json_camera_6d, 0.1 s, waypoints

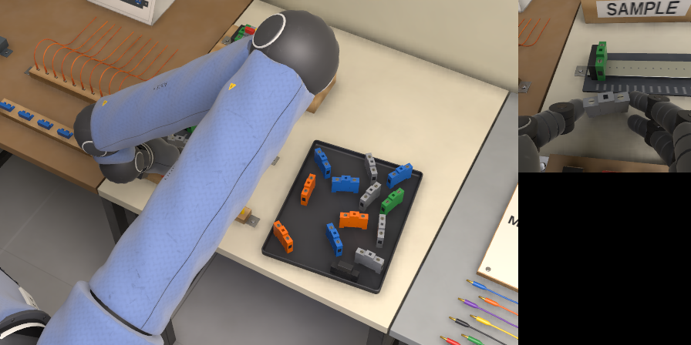R -172 -54 1685, 27 -14 95, 89 42 -19, 50, tips 0 -34 177, 15 37 180, -15 40 178. Base. Camera 2181, -2 -60 -80
{"arm": {"position": [-0.172, -0.054, 1.685], "rotation": [0.371, -0.899, -0.233, 0.888, 0.417, -0.193], "gripper": 0.050, "thumb": [0.000, -0.034, 0.177], "index": [0.015, 0.037, 0.180], "middle": [-0.015, 0.040, 0.178]}, "base": [0.000, 0.000, 0.000]}

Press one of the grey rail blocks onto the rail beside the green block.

{"arm": {"position": [-0.172, -0.050, 1.689], "rotation": [0.380, -0.897, -0.227, 0.885, 0.424, -0.193], "gripper": 0.036, "thumb": [0.000, -0.031, 0.177], "index": [0.015, 0.033, 0.178], "middle": [-0.015, 0.040, 0.178]}, "base": [0.000, 0.000, 0.000]}
